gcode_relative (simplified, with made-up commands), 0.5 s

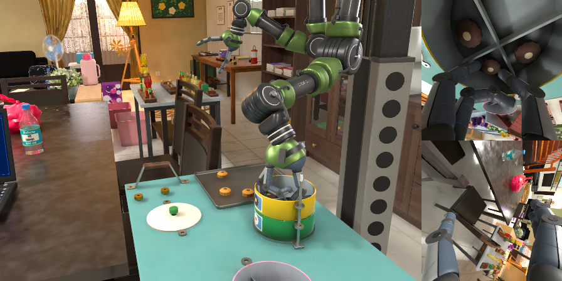R 475 -305 1146, 79 -17 -59, 58 -12 80, 126, tips 0 -75 146, 12 74 147, -12 74 147. L 351 553 886, 16 19 -97, -90 43 -6, 6, tips 0 20 146, 12 -27 147, -12 22 97. Base. Camera 515 1289 1288, -2 -95 -31, -100 3 -3

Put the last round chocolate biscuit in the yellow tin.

T2 G91 G1 X0.0 Y-0.1 Z47.4 A0.0 B0.0 C0.0 S6.1
